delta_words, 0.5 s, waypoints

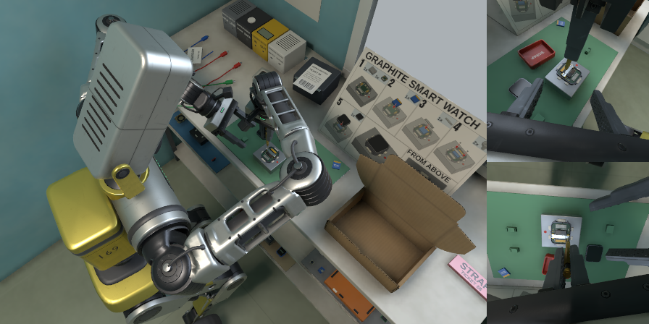R 23 891 606, 0 100 0, -85 0 53, 8. L -37 913 627, 73 62 -29, -38 0 -93, 70. Base. Camera 1017, -4 86 50, 100 5 0

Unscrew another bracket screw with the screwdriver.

R right 5 down 2 ccw 63 close 8 L right 0 B500500500
